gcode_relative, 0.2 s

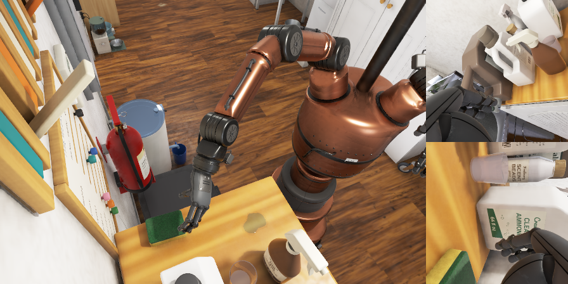R 725 -392 83, 41 -46 -79, 81 57 9, 80, tips 13 -7 104, 18 86 105, 3 86 105, -11 86 102. L 513 19 300, 0 0 -100, -100 0 0, 81, tips 13 10 103, 18 -89 104, 3 -89 105, -11 -90 102. Camera 965 -249 739, -56 -20 -80, -38 93 4

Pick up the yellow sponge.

T1 G91 G1 X0.0 Y-0.1 Z0.0 A0.0 B0.0 C0.0 S79.8
